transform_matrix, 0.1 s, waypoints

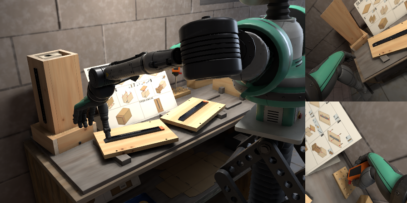R 586 -363 1028, 6 -3 -100, 96 26 5, 36, tips 4 18 123, 22 67 125, 5 71 126, -12 75 122, -28 82 110. L 395 398 1040, -1 -1 -100, -97 26 1, 96, tips 15 12 123, 21 -106 124, 4 -106 125, -13 -107 122, -28 -104 102. Base. Camera -207 944 1454, 54 -75 -38, -82 -58 -3
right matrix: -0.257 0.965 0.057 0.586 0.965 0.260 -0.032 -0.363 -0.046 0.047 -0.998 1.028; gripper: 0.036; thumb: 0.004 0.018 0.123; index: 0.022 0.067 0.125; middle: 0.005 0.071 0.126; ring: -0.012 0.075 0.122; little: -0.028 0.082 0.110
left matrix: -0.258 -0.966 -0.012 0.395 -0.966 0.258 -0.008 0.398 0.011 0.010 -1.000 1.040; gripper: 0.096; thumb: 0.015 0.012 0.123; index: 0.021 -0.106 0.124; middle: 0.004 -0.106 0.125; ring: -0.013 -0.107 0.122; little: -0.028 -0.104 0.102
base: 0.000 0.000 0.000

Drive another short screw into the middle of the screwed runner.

right matrix: -0.256 0.965 0.060 0.585 0.965 0.258 -0.035 -0.362 -0.049 0.049 -0.998 1.026; gripper: 0.021; thumb: 0.006 0.041 0.119; index: 0.021 0.058 0.123; middle: 0.005 0.064 0.124; ring: -0.013 0.073 0.121
left matrix: -0.253 -0.967 -0.012 0.395 -0.967 0.253 -0.007 0.398 0.009 0.010 -1.000 1.040
